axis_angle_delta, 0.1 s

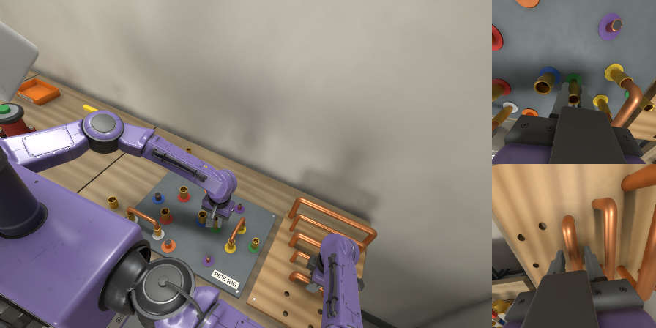R 367 -543 920, 0 0 -100, 100 -4 0, 38. L 413 -183 918, 0 0 -100, 0 -100 0, 21. Base. Camera -39 -369 1741, 66 18 -73, 40 -91 14

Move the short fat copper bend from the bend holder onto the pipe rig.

right position: 0.0 0.0 -1.7; rotation: -0.44 -0.88 -0.15 0.1
left position: 0.0 0.0 -1.5; rotation: -0.17 -0.89 0.41 0.1; gripper: 0.0
base: 0.0 0.0 0.0
